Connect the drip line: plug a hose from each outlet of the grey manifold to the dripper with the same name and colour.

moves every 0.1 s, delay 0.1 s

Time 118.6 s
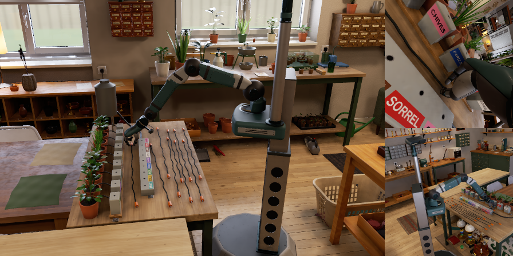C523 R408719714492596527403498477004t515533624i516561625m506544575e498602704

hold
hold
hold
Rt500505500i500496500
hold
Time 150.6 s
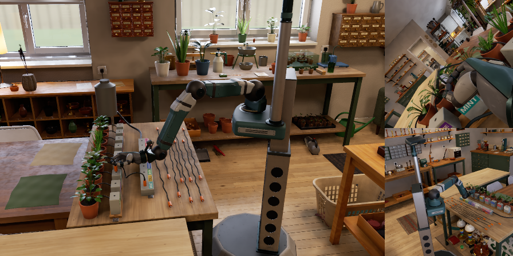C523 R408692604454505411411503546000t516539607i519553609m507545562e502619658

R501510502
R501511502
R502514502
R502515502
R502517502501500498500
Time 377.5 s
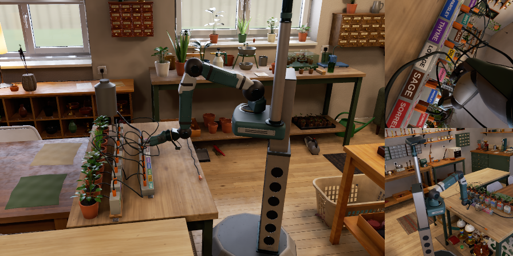C523 R431702685419532549445487417019t517522606i517570607m507543574e499598686

R500450500
R500442501
R500442501
R500446501
R500457501
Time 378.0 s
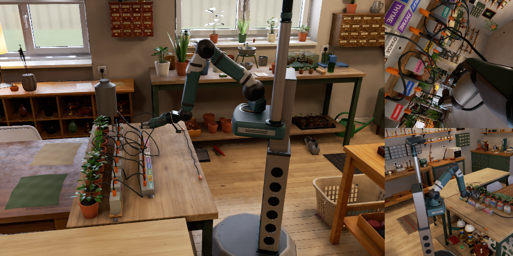C523 R432674685419532549445487417018t517523606i517570607m507543575e513575687

R500467500
R500482500
hold
R500498499
hold
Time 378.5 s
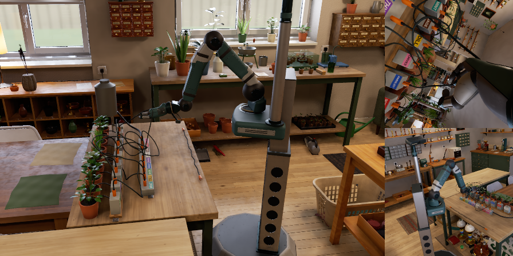C523 R431663686419531549445488417018t517523606i517570607m507543575e523565689

R502499497
R504504497499500498500
R507509497499499495500
R512513497500499492500
R515516498500499491500
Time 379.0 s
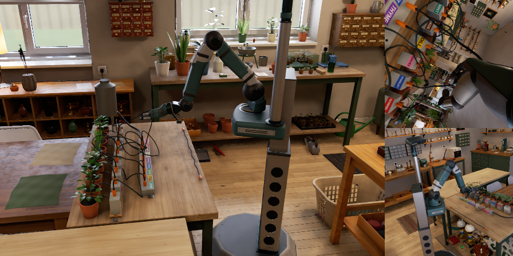C523 R433665686420534549445490417018t517523606i517570607m507543575e523565689

R518517499500500490500
R519515500500500489500
R521512500501500488500
R521510500501500489500
R522509501501500489500
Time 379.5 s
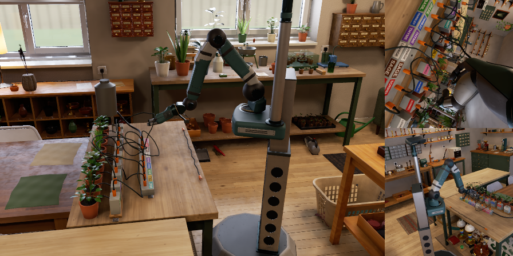C523 R445674686429549550445503417018t517523606i517570607m507543575e528561689

R522507501501500489500
R523505501501500489500
R523504501501500489500
R522504501501500489500
R520504501501500490500
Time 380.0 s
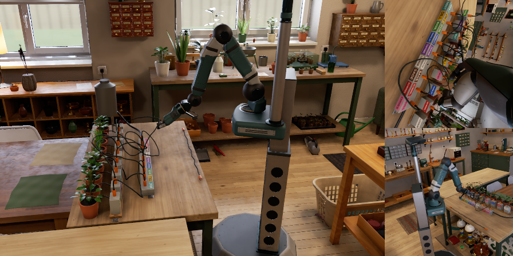C523 R457677687439561550447516417018t517523606i517570607m507543575e535556689

R517503501501500492500
R512502501501500494500
R507501501
hold
hold
